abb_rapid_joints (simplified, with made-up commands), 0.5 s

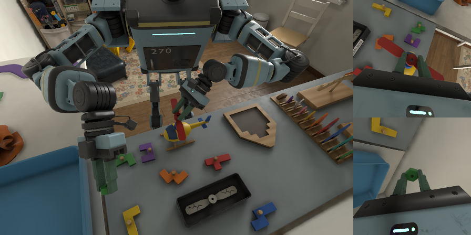R joints 109 38 -68 92 -135 71 -94, 714 -215 271, 77 4 -64, 34 82 46, 29. L joints 105 37 -85 129 -125 55 34, 436 -10 173, 32 -64 -70, -89 -45 0, 29. Torso joints 376. Base. Camera 855 -78 686, -62 9 -78, 12 99 2
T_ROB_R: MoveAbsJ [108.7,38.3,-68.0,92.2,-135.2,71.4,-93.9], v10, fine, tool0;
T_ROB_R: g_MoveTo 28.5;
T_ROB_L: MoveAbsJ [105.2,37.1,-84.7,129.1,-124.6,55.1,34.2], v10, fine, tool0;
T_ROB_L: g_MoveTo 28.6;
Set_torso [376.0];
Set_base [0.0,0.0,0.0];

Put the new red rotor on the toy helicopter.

T_ROB_R: g_MoveTo 18.5;
T_ROB_L: MoveAbsJ [103.3,37.4,-85.6,128.3,-126.6,53.9,33.5], v40, fine, tool0;
T_ROB_L: g_MoveTo 16.7;
Set_base [-0.3,0.1,0.0];
